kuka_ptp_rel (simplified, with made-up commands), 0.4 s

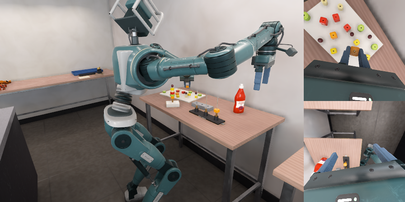R joints 108 64 -91 86 97 -106 83, 468 -408 306, 0 0 -100, -87 -50 0, 110. L joints 102 48 -122 103 -116 79 120, 507 336 113, 26 43 -86, 86 -52 0, 25. Torso joints 310. Base. Camera -161 -979 518, 24 91 -34, 96 -28 -6

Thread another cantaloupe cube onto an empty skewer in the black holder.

R: PTP_REL {A1 -0.11, A2 0.07, A3 -0.05, A4 0.12, A5 -0.04, A6 0.15, A7 0.04}
L: PTP_REL {A1 2.12, A2 -6.69, A3 3.32, A4 8.71, A5 1.29, A6 4.04, A7 1.89}
L: GRIP(23.3)
SET_torso({t1 1.3})
